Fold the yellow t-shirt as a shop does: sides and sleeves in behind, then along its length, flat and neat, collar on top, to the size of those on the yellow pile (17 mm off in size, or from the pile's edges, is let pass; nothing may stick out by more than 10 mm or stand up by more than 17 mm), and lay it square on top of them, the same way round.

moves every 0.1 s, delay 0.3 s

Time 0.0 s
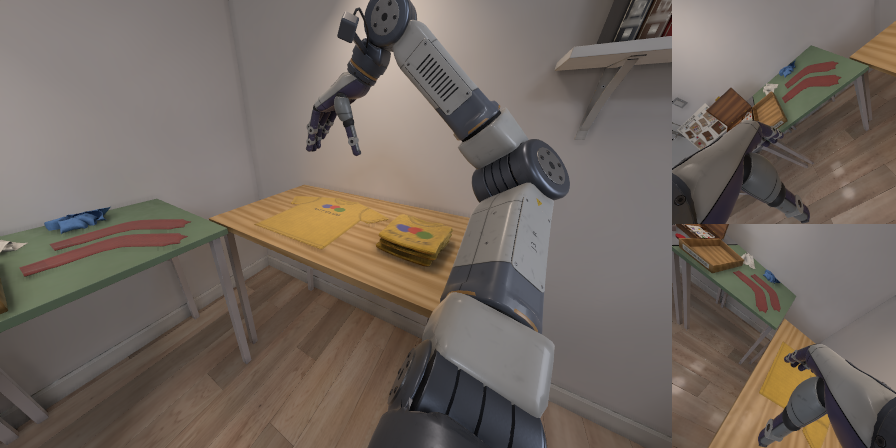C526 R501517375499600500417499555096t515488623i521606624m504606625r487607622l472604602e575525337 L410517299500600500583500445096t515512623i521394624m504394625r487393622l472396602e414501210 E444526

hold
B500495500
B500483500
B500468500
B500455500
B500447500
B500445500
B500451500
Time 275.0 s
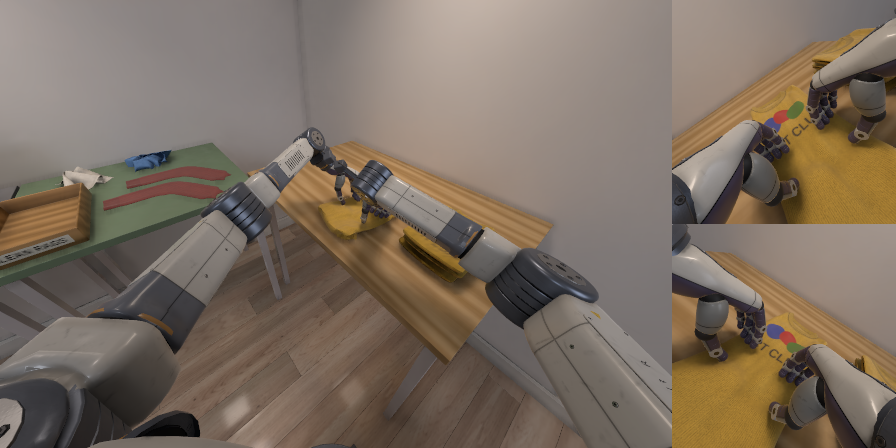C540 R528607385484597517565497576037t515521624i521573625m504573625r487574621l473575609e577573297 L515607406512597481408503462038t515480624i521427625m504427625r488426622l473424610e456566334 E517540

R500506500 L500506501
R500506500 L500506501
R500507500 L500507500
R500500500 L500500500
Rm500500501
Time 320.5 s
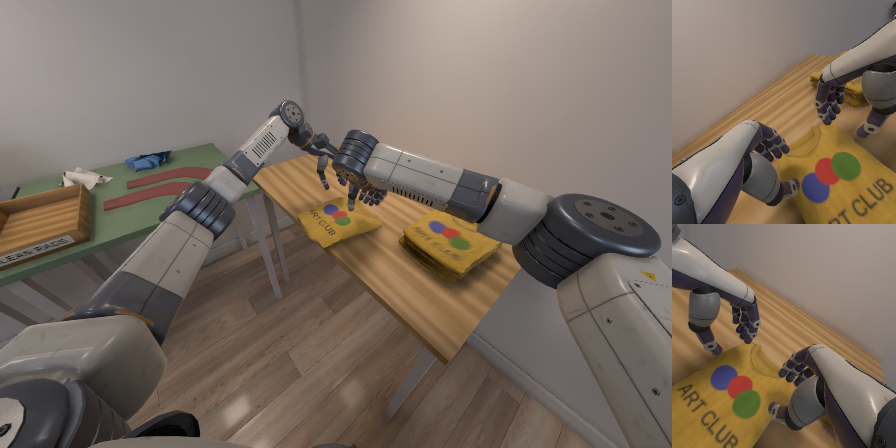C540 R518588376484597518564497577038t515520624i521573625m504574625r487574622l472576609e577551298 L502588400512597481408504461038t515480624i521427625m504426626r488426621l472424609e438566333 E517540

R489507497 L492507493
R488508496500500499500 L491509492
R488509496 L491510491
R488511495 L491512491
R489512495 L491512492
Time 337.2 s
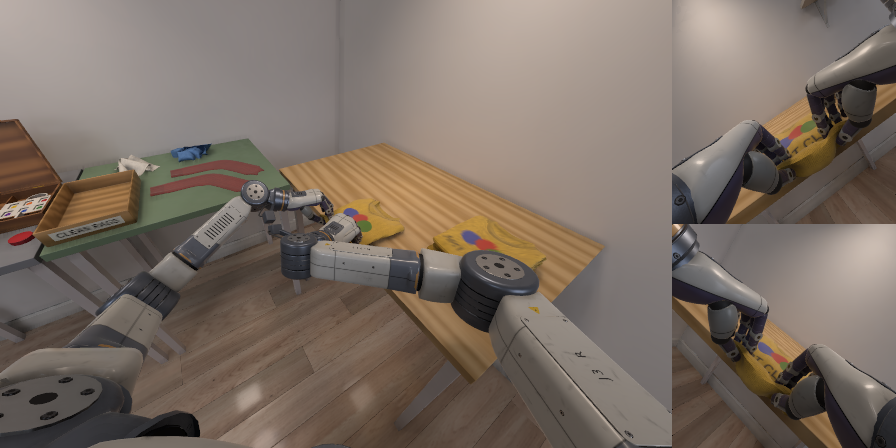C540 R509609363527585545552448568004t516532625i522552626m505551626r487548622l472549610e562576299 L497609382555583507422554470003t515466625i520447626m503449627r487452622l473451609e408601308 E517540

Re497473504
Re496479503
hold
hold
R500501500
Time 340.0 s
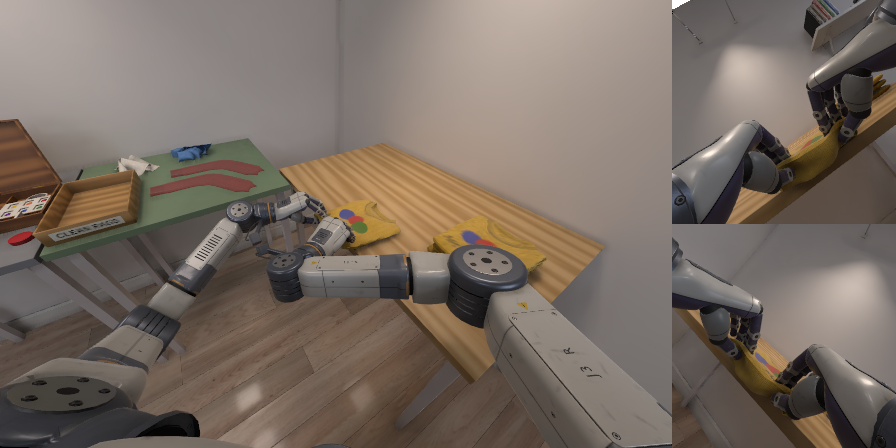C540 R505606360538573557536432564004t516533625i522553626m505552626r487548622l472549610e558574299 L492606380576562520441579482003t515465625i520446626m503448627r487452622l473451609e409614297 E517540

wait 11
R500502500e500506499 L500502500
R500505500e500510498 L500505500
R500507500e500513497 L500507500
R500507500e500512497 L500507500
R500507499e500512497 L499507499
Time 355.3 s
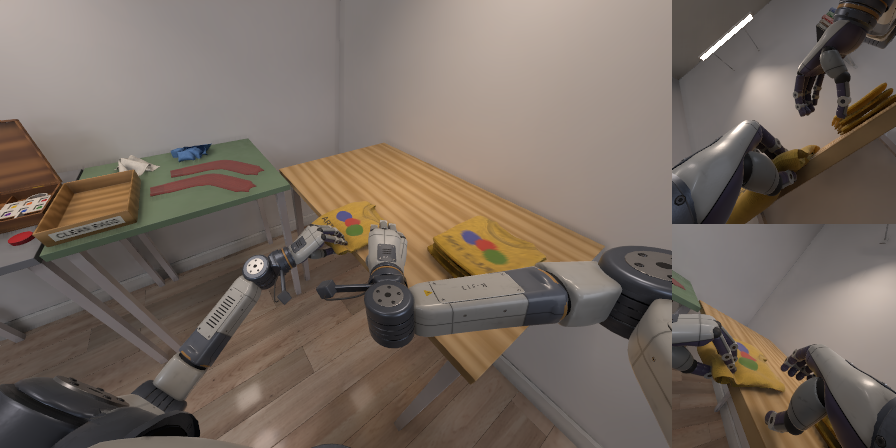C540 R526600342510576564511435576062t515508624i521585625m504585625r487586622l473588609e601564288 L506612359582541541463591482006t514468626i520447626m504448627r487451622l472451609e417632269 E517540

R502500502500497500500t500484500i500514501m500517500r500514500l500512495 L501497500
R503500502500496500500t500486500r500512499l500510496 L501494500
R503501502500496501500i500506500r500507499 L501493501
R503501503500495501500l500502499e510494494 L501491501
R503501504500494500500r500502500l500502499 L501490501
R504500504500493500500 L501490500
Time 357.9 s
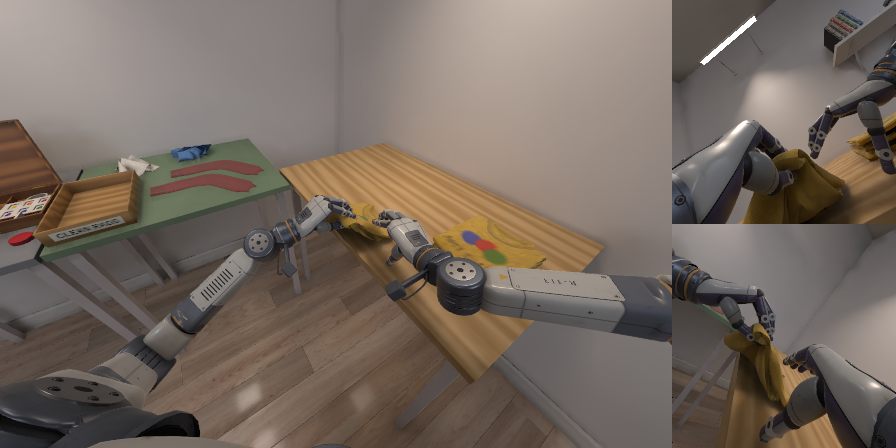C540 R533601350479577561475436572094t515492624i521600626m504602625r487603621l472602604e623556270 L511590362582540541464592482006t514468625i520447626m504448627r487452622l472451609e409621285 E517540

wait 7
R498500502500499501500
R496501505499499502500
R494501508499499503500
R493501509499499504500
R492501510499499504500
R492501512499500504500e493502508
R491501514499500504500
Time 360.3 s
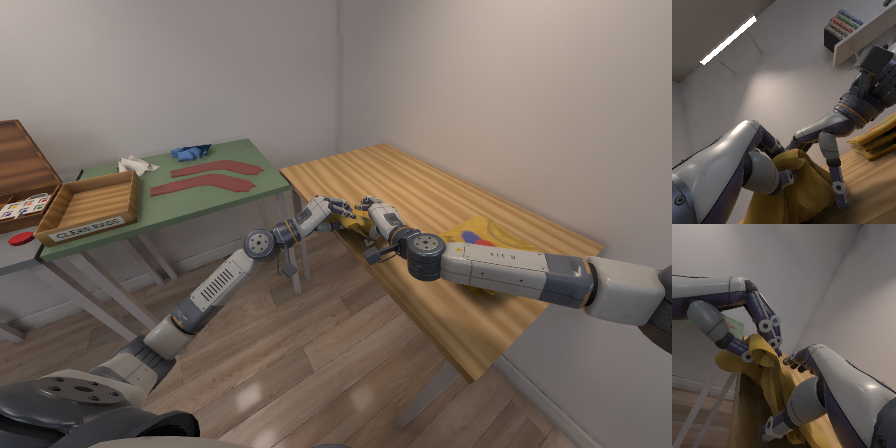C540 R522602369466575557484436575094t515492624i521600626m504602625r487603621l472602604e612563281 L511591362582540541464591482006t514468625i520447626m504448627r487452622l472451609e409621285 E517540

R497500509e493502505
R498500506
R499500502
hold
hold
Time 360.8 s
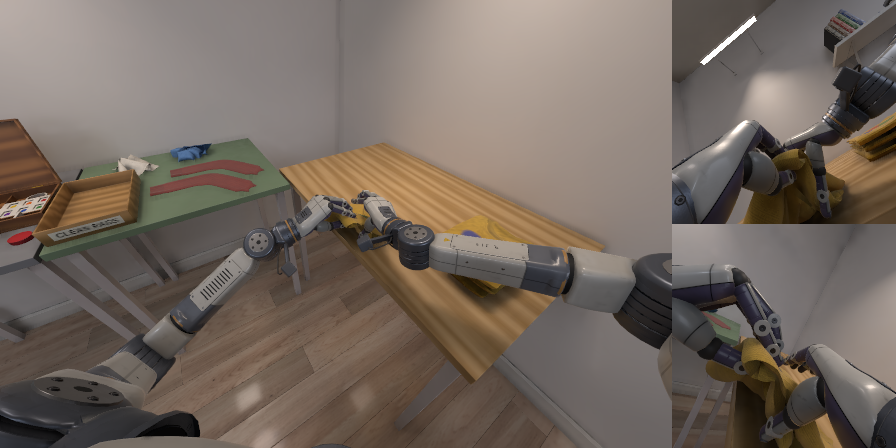C540 R520602375465574557488436576094t515492624i521600626m504602625r487603621l472602604e607563284 L511590362582540541464591482006t514468625i520447626m504448627r487452622l472451609e408621286 E517540

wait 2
R501500499502500500500t500507500i500497499m500492500r500492500l500497502
R502500498503501500500t500512500i500492499m500487500r500487500l500493503
R502501497504502500500t500511500i500491499m500487500r500487500l500492504
R502501497505503501500t500510499i500490499m500488500r500488500l500489503
R503501498506503501500t500505500i500495500m500495500r500494500l500494502
R504501498506504500500t500506500i500494500m500495500r500496500l500494501
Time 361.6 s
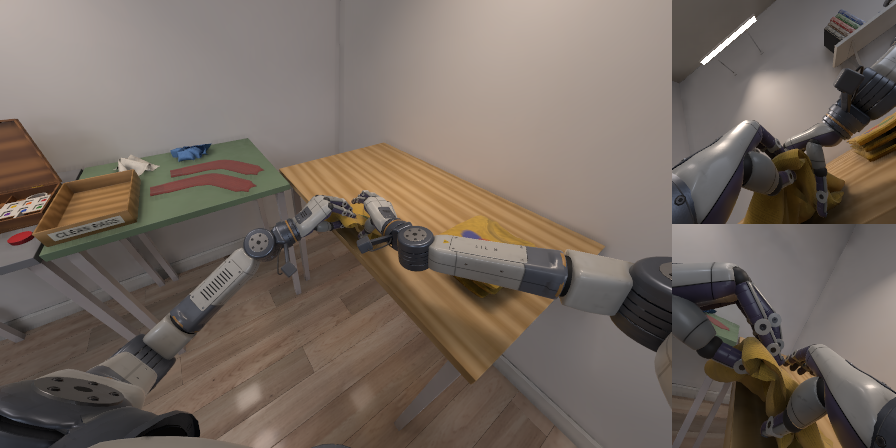C540 R520602375466573559488434574081t515499625i521595626m504595625r487595621l473598606e607565284 L511590362582540541464592482006t514468625i520447626m504448627r487452622l472451609e408621286 E517540

R504501498506504499500t500503500i500498500m500499500r500496500l500494500
R504501497506505499500t500508500i500496500m500498500r500496500
R505501498506506499500t500502500r500495500l500496500
R505502499506507499500t500508500i500494500m500497500r500496500l500497500
R506503501506508499500t500498500i500499500m500499500r500503500l500503500e495509501
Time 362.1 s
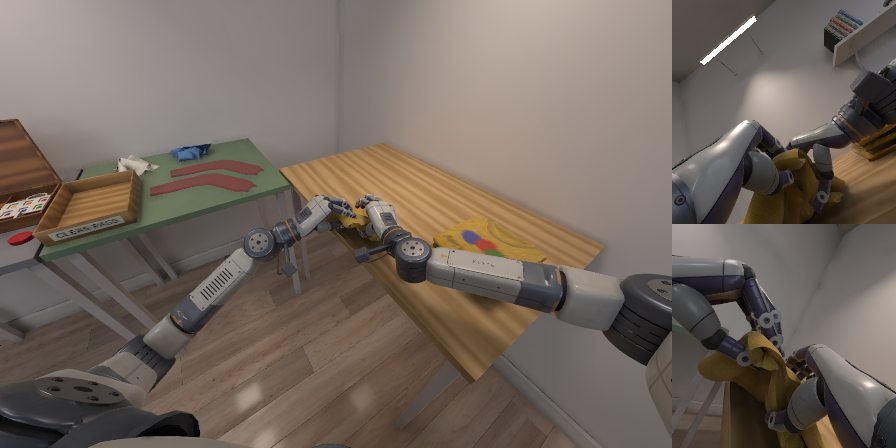C540 R521602374469567568492427568059t515510624i521585625m504583625r487583621l473584610e608571282 L511590362582540541464591482006t514468625i520447626m504448627r487452622l472451609e408621286 E517540

R506503501505509498500i500501500
R507502502504509498500m500501500
R506502502503508498500
R507500503502508498500
R507499503502508497500
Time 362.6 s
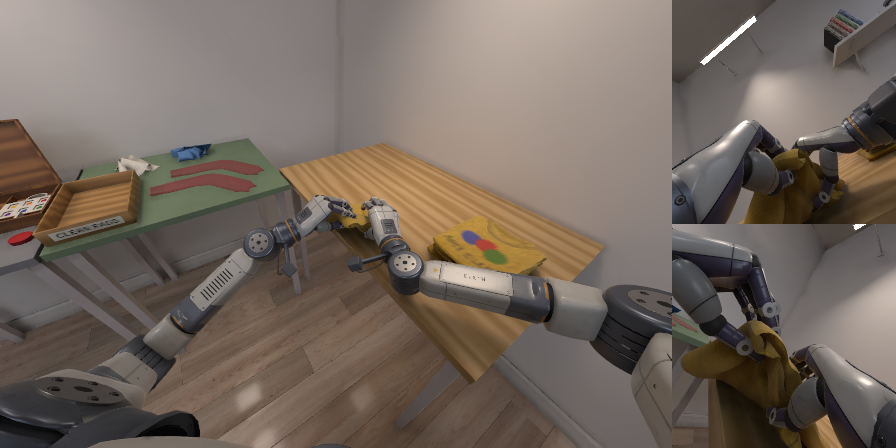C540 R525603374481559578499420560053t515513624i521581625m504581625r487582621l473584609e606577282 L511590362582540541464592482006t514468625i520447626m504448627r487452622l472451609e408621286 E517540

R506498504501507497500
R505498504500506498500
R505497504500506498500
R506497503500505498500e496496504
R505497503500504498500e496495504
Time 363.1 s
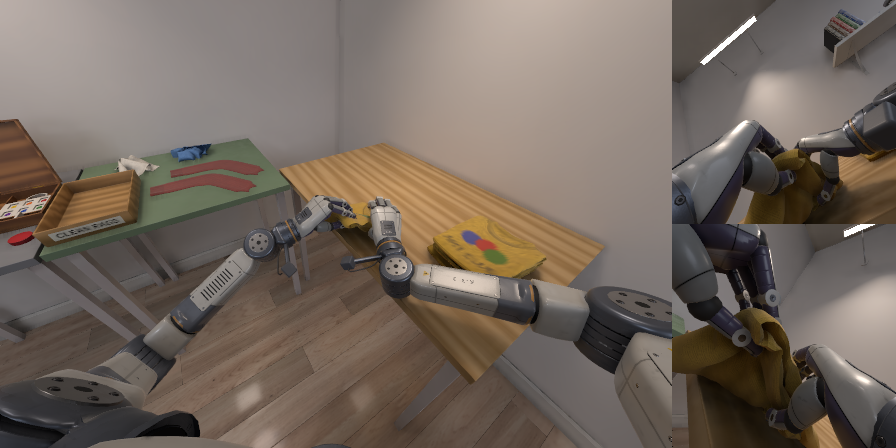C540 R529603376495557582504418557055t515512624i521582625m504582625r487583621l473584609e603579284 L511590362582540541464592482006t514468625i520447626m504448627r487452622l472451609e408621286 E517540

R503497502500503499500
R502499501500502499500
hold
R500500500
hold
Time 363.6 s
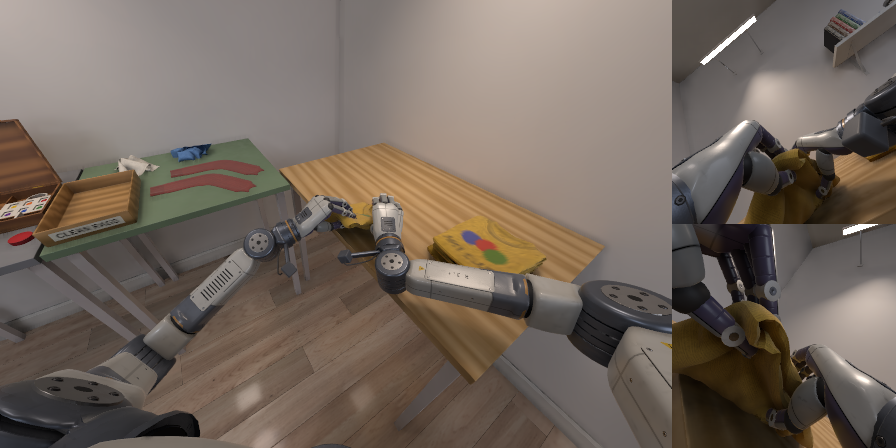C540 R532601377503557582506418557055t515512624i521582625m504582625r487583621l473584609e601578285 L511590362582540541464592482006t514468625i520447626m504448627r487452622l472451609e409621285 E517540

Rt500506500i500495500m500495500r500495500l500496500
hold
Ri500495500m500495500r500495500l500496500
Rt500504500i500495500m500495500r500495500l500496500
Rt500504500i500495500m500495500r500495500l500496500
Ri500495500m500495500r500495500l500496500
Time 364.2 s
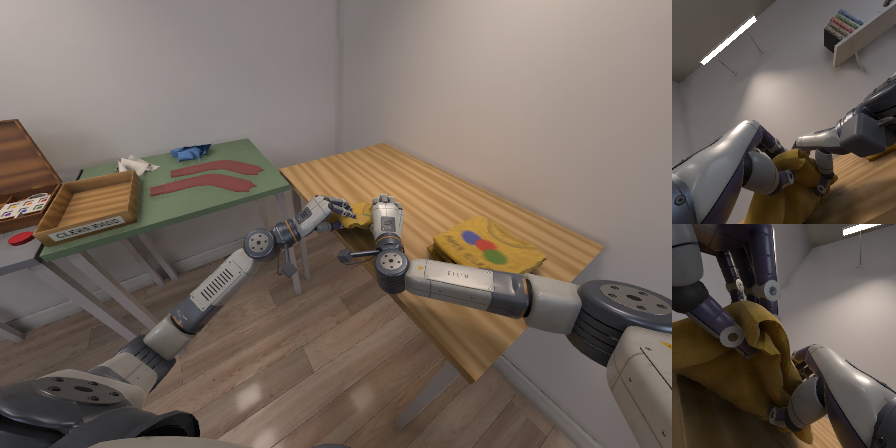C540 R532601377504557582506418557047t515516624i521578625m504578625r487579621l473581609e601578285 L511590362582540541464592482006t514468625i520447626m504448627r487452622l472451609e409621285 E517540

Rt499504500i500495500m500495500r500495500l500496500
Rt499504500i500495500m500495500r500495500l500496500
Rt500505500i500495500m500495500r500495500l500496500
Rt500505500i500495500m500495500r500495500l500495500
Rt500505500i500495500m500495500r500495500l500495500
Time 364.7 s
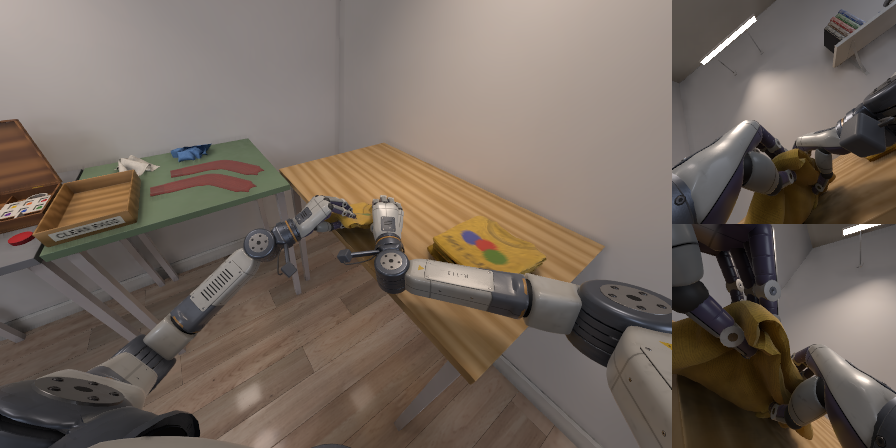C540 R532601377504557582506418557034t515521625i521570625m504570625r487571621l473574609e601578285 L511590362582540541464592482006t514468625i520447626m504448627r487452622l472451609e409621285 E517540

Rt500505500i500495500m500495500r500495500l500495500
Rt500505500i500495500m500495500r500495500l500495500
Rt500505500i500495500m500495500r500495500l500495500
Rt500505500i500495500m500495500r500495500l500495500
Rt500506500i500495500m500495500r500495500l500495500
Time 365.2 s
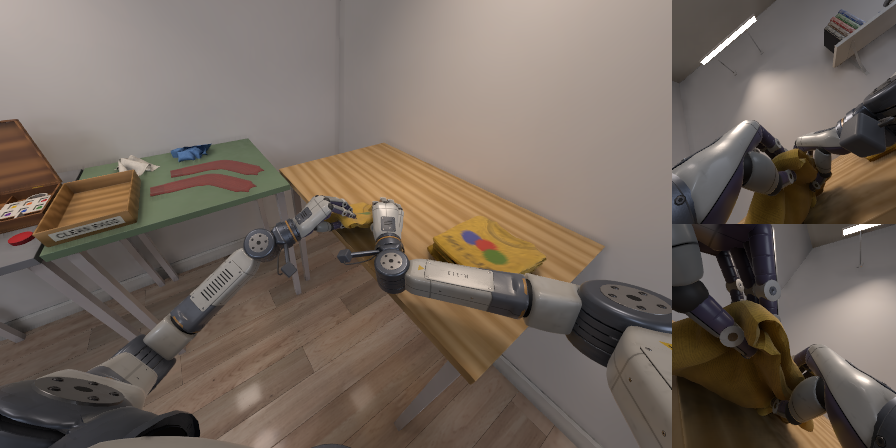C540 R532601377504557582506418557019t515528625i521562625m504562625r487563621l473567609e601578285 L511590362582540541464592482006t514468625i520447626m504448627r487452622l472451609e409621285 E517540

Rt500506500i500495500m500495500r500495500l500495500
Rt500507500i500494500m500495500r500495500l500495500
Rt500509499i500493499m500494499r500495500l500495500
Rt500505498i500492498m500493499r500495500l500495500
Ri500494499m500493499r500495500l500494500
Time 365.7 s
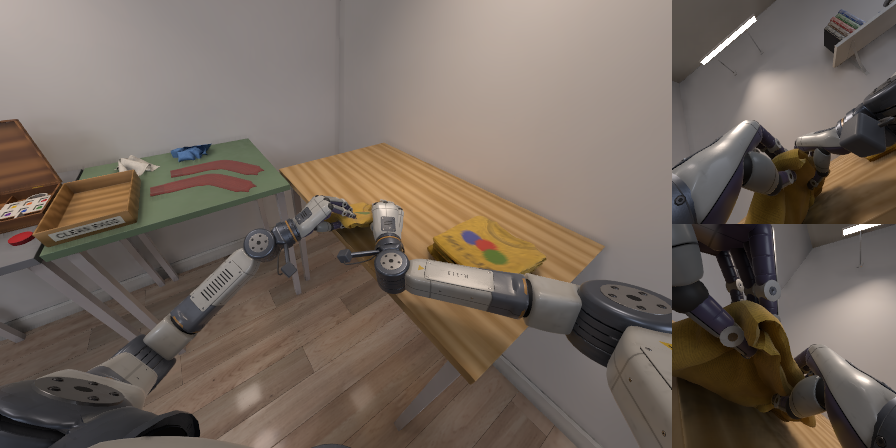C540 R532601377504557582506418557008t515533626i521557626m504556626r487555622l472559609e601578285 L511590362582540541464592482006t514468625i520447626m504448627r487452622l472451609e409621285 E517540

Rt500510498i500496499m500497499r500495500l500494500
Rt501518496i499493498m501497498
Rt502525493i499490496m501496497
Rt502529490i498486494m501493496
R501499500
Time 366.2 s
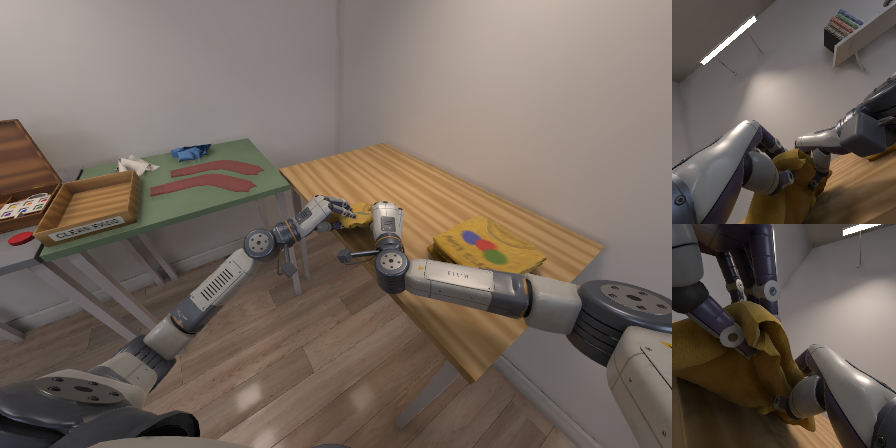C540 R532601377504557582506418557007t515531626i522554627m503552627r487548622l472550610e601578285 L511590362582540541464592482006t514468625i520447626m504448627r487452622l472451609e409621285 E517540

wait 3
R501500500
R501499500
hold
hold
R501500499
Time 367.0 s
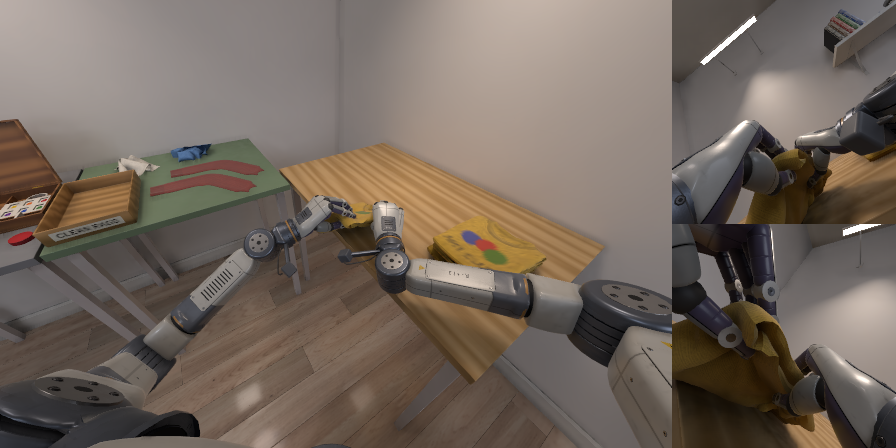C540 R532601377504557582506418557005t514534626i520555626m504553627r487548622l472549609e602578285 L511590362582540541464592482006t514468625i520447626m504448627r487452622l472451609e409621285 E517540

hold
hold
R500499500
hold
R501499500
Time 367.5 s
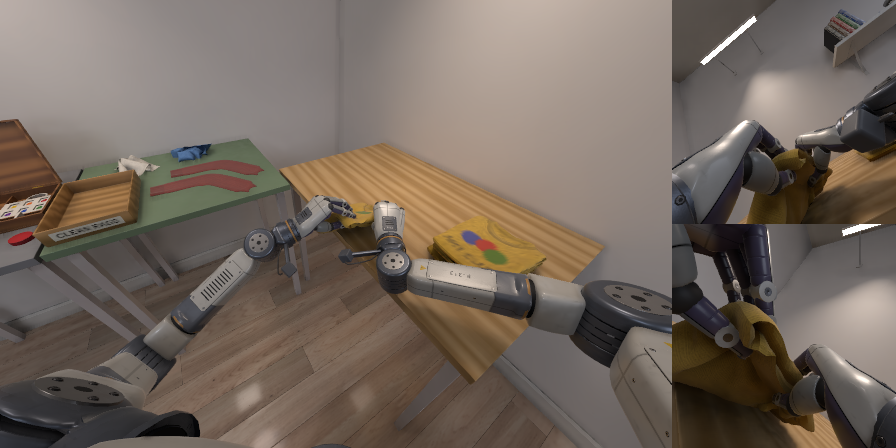C540 R533600377504557582506418557005t514534626i520555626m504553627r487548622l472549609e602578285 L511590362582540541464592482006t514468625i520447626m504448627r487452622l472451609e409621285 E517540

hold
hold
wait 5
R501496499500501500500 L500499499
R502493499 L501499499
R504490499500502499500 L502499498
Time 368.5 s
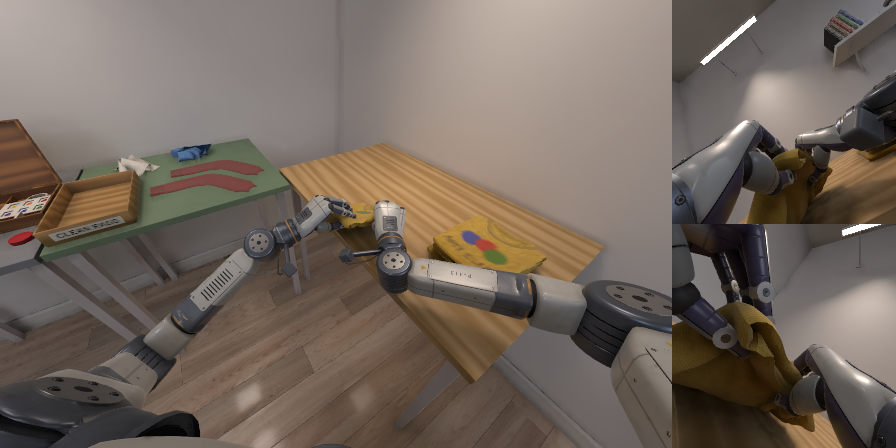C540 R533600377504557582506418557005t514534626i520555626m504553627r487548622l472549609e602577285 L511590362582540541464592482006t514468625i520447626m504448627r487452622l472451609e409621285 E517540

R505490499499502499500 L503498498
R506488499499503499500 L504498498501500501500
R507488499500503499500e503490501 L505498497
R508489499500502499500 L506497497
R509490499499502499500 L507497498
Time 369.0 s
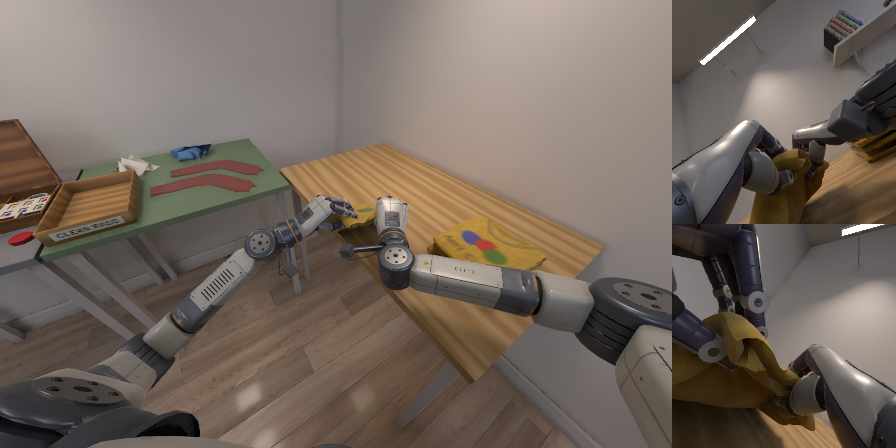C540 R534596376507557582507418557005t514534626i520555626m504553627r487548622l472549609e603576285 L512590361582540541464591482006t514468625i520447626m504448627r487452622l472451609e408621286 E517540

R511490500499502499500 L509497499
R513492500499502498500 L512497499
R516493501499502499500 L514497500
R519493501500502499500 L517497501
R520493502500502499500e511493493 L519497502
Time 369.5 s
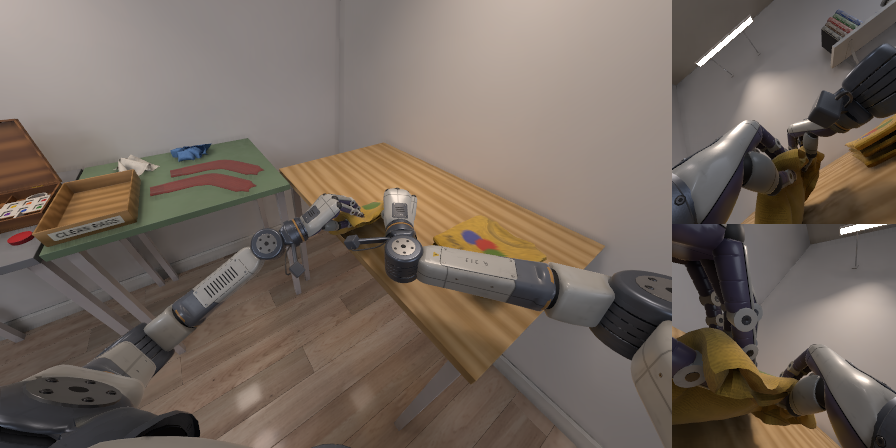C540 R539590376512558581507418557005t514534626i520555626m504553627r487548622l472549609e605571284 L517588360582541541463591482006t515468625i520447626m504448627r487452622l472451609e407618290 E517540

R521494503499502499500e511491493 L520497503
R521495502499502499500e511492492 L520497502500501500500e520507508
R522496501e512494491 L521498502e525512504
R521496501499502499500 L520498501e528515501
R521496501 L520498500e529516499
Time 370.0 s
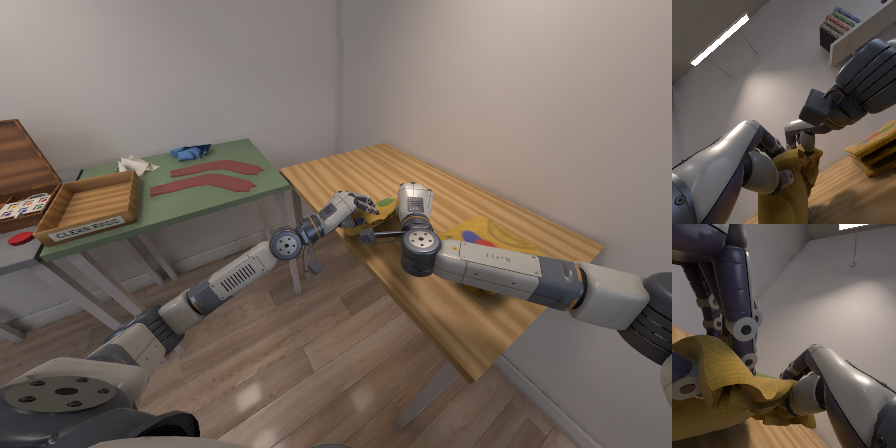C540 R549587376516559579507419558005t514534626i520555626m504553627r487548622l472549609e611568281 L527587361582540541463591483006t515468625i520446626m504448627r487452622l472451609e410614298 E517540

R520496500 L519498500
R520496500500501500500 L519497500
R520497500500502499500 L519498500
R519497500499502499500 L518499500
R517497499 L516499500
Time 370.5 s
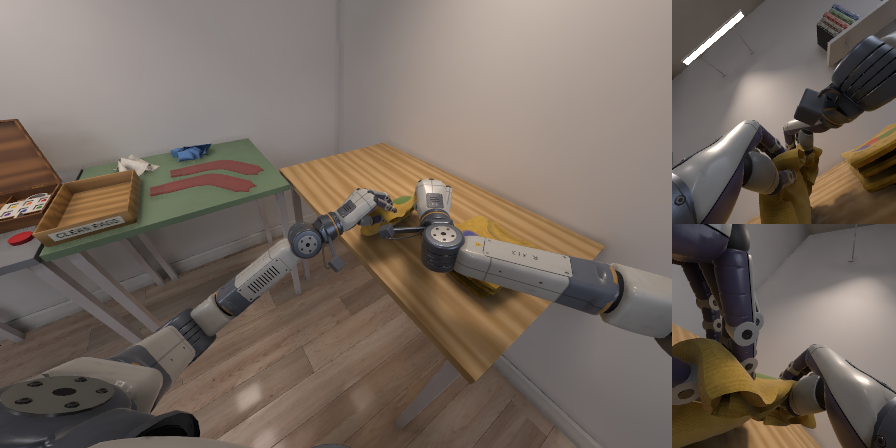C540 R560585376519559578508420559005t514534626i520555626m504553627r487548622l472549609e617566276 L537585361582540540463591483006t515468625i520446626m504448627r487452622l472451609e424620299 E517540

R516498499500501500500e508494492 L515498499
R515499499500501499500 L514499499
R513499500 L513500499
R511499500499501500500 L511500499
R510499500 L509499499500501500500
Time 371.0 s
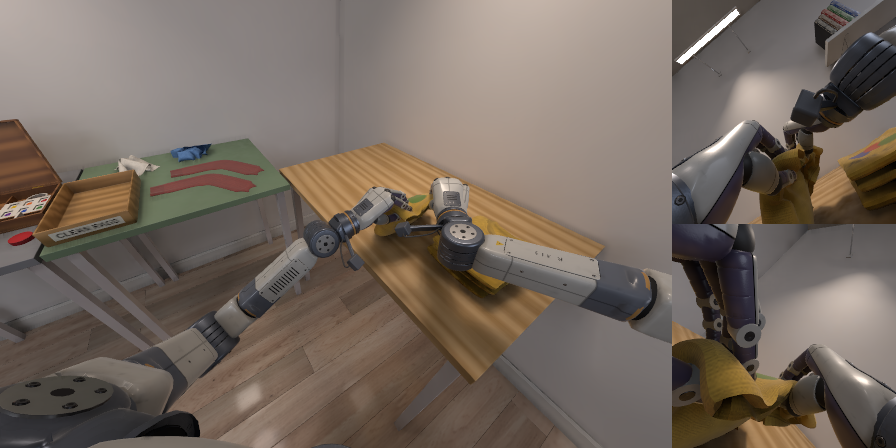C540 R570584376521560577508420559005t514534626i520555626m504553627r487548622l472549609e621564271 L546584361582540540463591483006t515468625i520446626m504448627r487452622l472451609e435624299 E517540

hold
R502500500
hold
hold
L500500500
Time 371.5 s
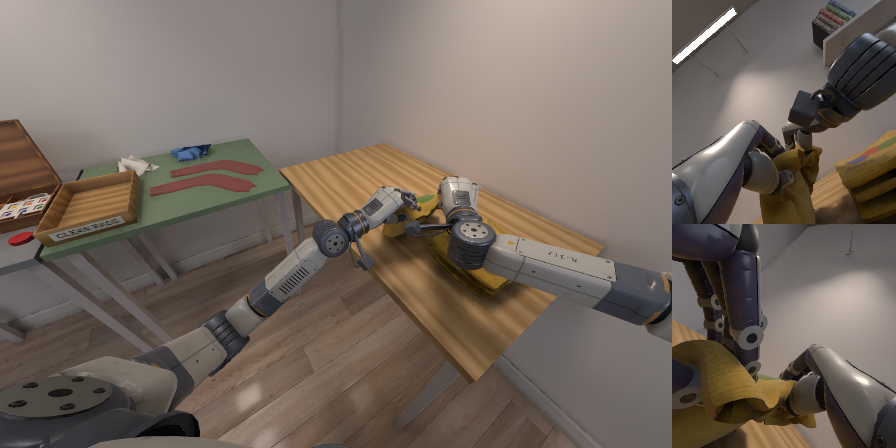C540 R574584376522560577508420560005t514534626i520555626m504553627r487548622l472549609e623563269 L551584361583540539463592483006t515468625i520446626m504448627r487452622l472451609e441624300 E517540

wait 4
R502498501 L501499501
R505496502 L504497502499500500500
R507494503 L506495503
R508493503500500499500 L507494503
R509493503 L508494503
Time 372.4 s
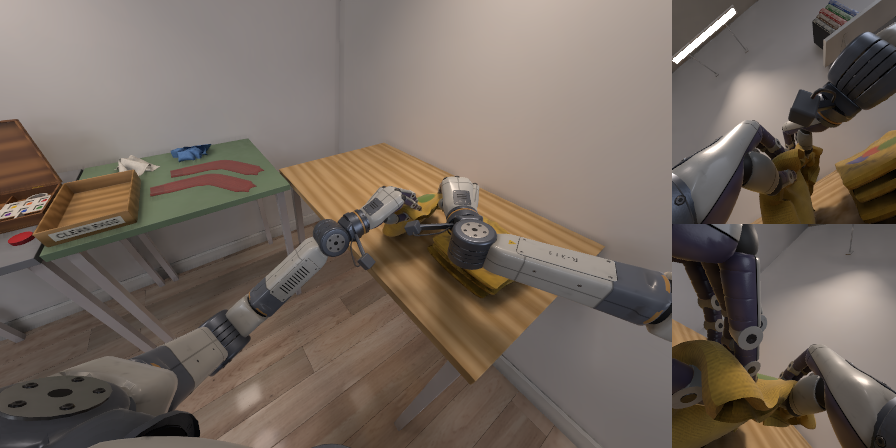C540 R575583376522560577509420560005t514534626i520555626m504553627r487548622l472549609e624563269 L551584361583540539463591483006t515468625i520446626m504448627r487452622l472451609e441624300 E517540

R510493503 L509494503
R512493503 L511494503
R513494502 L512495502
R515496502e505494494 L513496502
R517497501 L515497502
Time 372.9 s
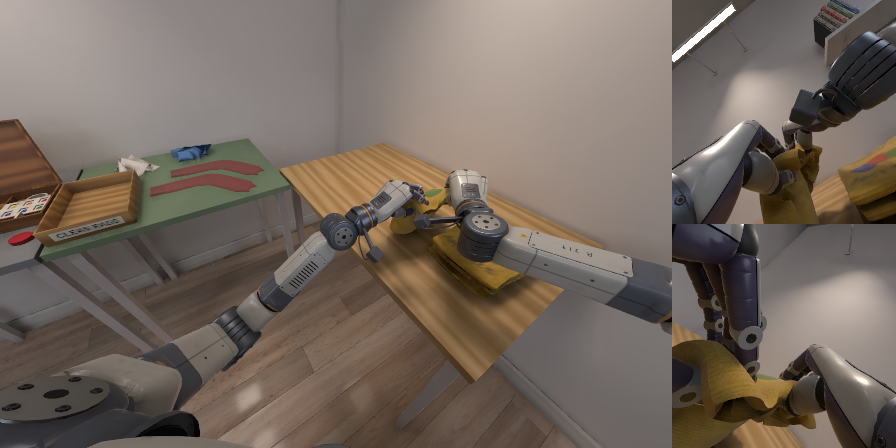C540 R579580377523560577508420560005t514534626i520555626m504553627r487548622l472549609e625561267 L556580363583541539463591483006t515468625i520446626m504448627r487452622l472451609e447623302 E517540

R519497500500501500500 L517498501
R520496499 L518497499
R518497497 L518498497499501500500
R518498494500501500500 L517499495
R515500492 L515500493
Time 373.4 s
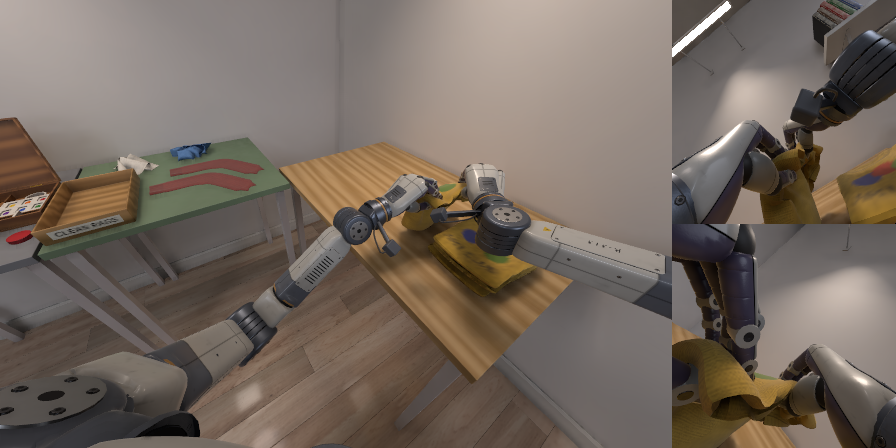C540 R588577378524560577508420560005t514534626i520555626m504553627r487548622l472549609e628558263 L564577363583541539463591483006t515468625i520446626m504448627r487452622l472451609e455622303 E517540

R513501490e508499486 L513500490
R513502488501500500500e508500485 L512501488
R512502486e509500483 L512502486
R512504485501500500500e509502482 L512504485
R511503486e508502483 L511503485
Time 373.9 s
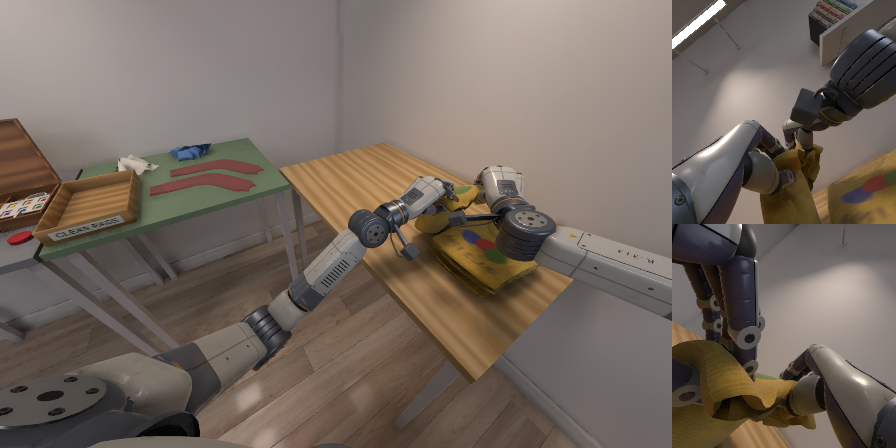C540 R596577374524560576509420560005t514534626i520555626m504553627r487548622l472549609e632559256 L572578360583541538463591482006t515468625i520446626m504448627r487452622l472451609e464623301 E517540

R509503486501500500500e507501484 L510503485e505503493
R508503486 L508503485e500502497
R508503486 L507503486e499502497
R507503487501500500500 L506504487e500503496
R506503488 L506503487e501503495
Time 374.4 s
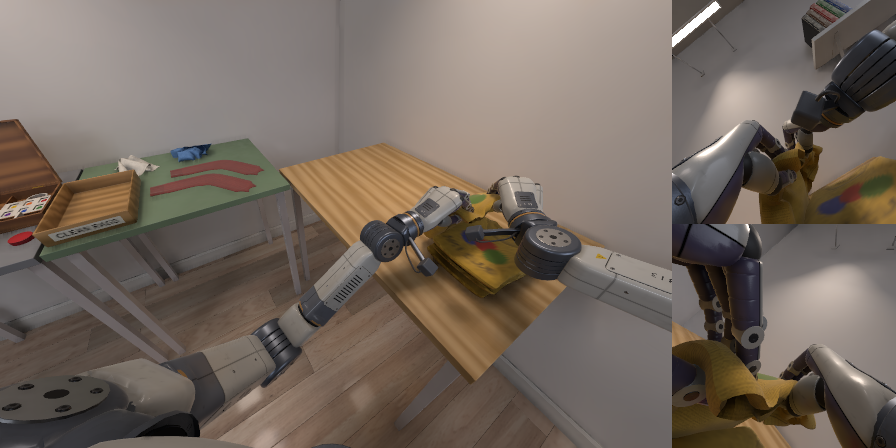C540 R602579366524558578508419558005t514534626i520555626m504553627r487548622l472549609e636560248 L578580352583541538463591482006t515468625i520446626m504448627r487452622l472451609e469625295 E517540

R504504489 L505503488
R504503490 L504503489
R504503491 L503503490e499503496
R503502492 L502503491
R502502494501500500500 L501502493
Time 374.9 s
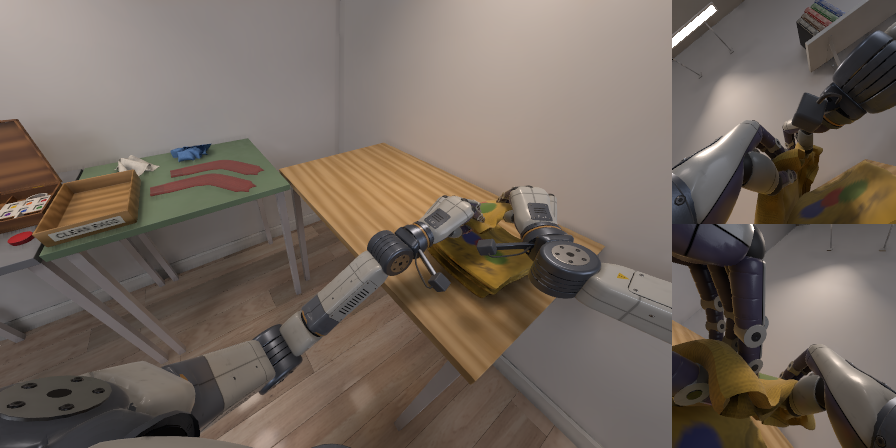C540 R605581360525557578508418557005t514534626i520555626m504553627r487548622l472549609e639561241 L582581345583541538463591482006t515468625i520446626m504448627r487452622l472451609e470627293 E517540

R501501496
hold
hold
hold
hold
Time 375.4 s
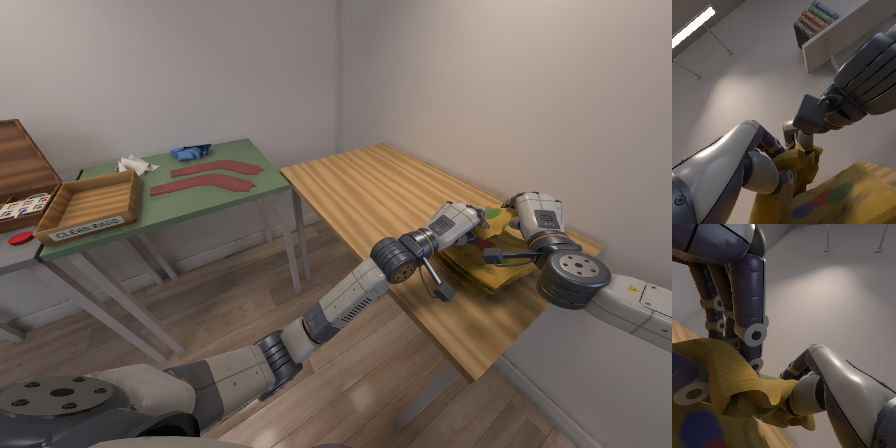C540 R606581356524556579508418556005t514534626i520555626m504553627r487548622l472549609e640561237 L582582342583541538463591482006t515468625i520446626m504448627r487452622l472451609e470628291 E517540

hold
R501501498 L500501498e497499503
R502501496 L501501496
R502502494 L502501494501500500500
R503502493 L502502492e498500500
R503503492501500500500 L502503491e497501500
R502504491 L502503491500501501500e499502498
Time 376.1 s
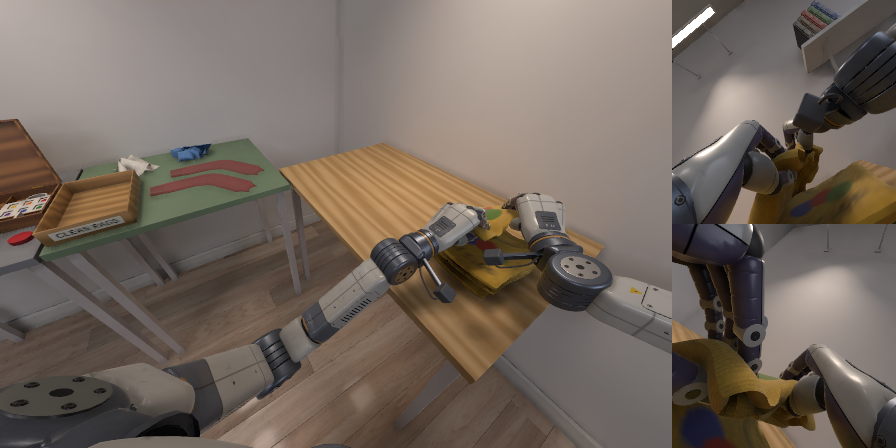C540 R606582355524557579508418556005t514534626i520555626m504553627r487548622l472549609e640562236 L583583341583541538463591482006t515468625i520446626m504448627r487452622l472451609e470628291 E517540

R502505490501500500500 L502503490e500503495
R503504490501500500500 L502504490e499503495
R502504490501500500500 L502504490e499503494
R502505490502500500500 L502504489e499503494
R502506489 L501504489e499503494
